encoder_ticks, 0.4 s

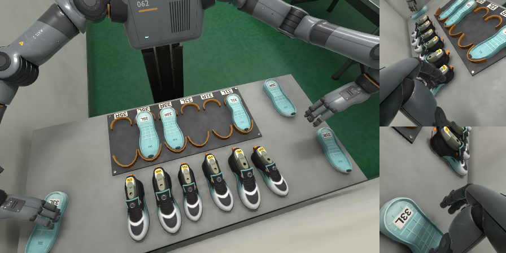R joints 37 70 -60 36 -43 64 57, 563 -564 91, 21 -21 -96, 34 93 -13, 84, tips 17 -4 123, 28 97 125, 6 97 124, -17 97 121. L joints 27 62 -2 82 91 -105 -74, 529 455 235, 0 14 -99, -8 99 14, 83, tips 17 3 123, 28 -97 125, 6 -96 124, -17 -97 121. Torso joints 740. Base. Camera 755 -109 796, -47 15 -87, 29 96 1
2473,2850,1370,2463,1562,2776,2693,84,17,-4,123,28,97,125,6,97,124,-17,97,121,2358,2749,2030,2986,3083,857,1204,83,17,3,123,28,-97,125,6,-96,124,-17,-97,121,740,0,0,2048

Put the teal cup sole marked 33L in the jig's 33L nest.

2477,2813,1364,2412,1566,2778,2667,84,17,-4,123,28,97,125,6,96,124,-17,96,121,2359,2749,2029,2985,3083,857,1204,83,17,3,123,28,-97,125,6,-96,124,-17,-97,121,740,0,0,2048
